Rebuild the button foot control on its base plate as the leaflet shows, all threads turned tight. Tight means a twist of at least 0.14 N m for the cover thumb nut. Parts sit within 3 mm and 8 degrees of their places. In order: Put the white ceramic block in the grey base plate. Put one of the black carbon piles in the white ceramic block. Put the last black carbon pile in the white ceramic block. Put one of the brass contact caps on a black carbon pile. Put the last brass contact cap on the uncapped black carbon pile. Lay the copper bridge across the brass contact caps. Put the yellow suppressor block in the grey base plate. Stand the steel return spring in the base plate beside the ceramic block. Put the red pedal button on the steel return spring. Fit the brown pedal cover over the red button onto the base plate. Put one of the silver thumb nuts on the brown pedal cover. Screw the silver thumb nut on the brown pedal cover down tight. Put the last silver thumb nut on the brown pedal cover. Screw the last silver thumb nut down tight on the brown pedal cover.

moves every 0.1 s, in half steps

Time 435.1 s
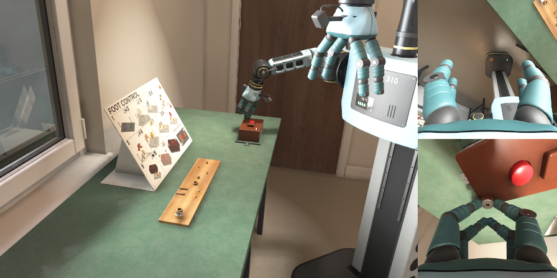C523 R543634640475595517443500418015t519485630i519516630m481505628r481495628e631561624 L564540421500600500456500590112t519566631i519434631m481434631r481566631e637509416

R504498502500528500500
R504498500500526500500
R504498500
hold
hold
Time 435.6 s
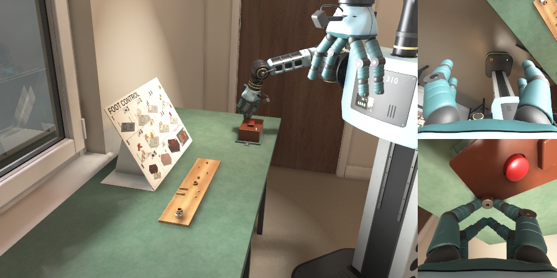C523 R544634640478595521431500428015t519485630i519516630m481505628r481495628e629561624 L564540421500600500456500590112t519566631i519434631m481434631r481566631e637509416

hold
R504498500500512502500
R504498500500524502500e496510502
R504498500500528500500
R504498500500526500500
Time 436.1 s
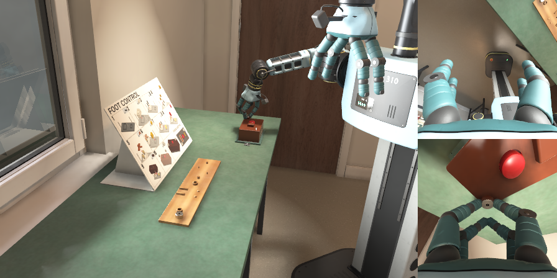C523 R544634641481595524422500437015t519485630i519516630m481505628r481495628e629562625 L564540421500600500456500590112t519566631i519434631m481434631r481566631e637509416

hold
hold
R502498498500504500500
R502498498500502500500
hold
R502498500500502500500
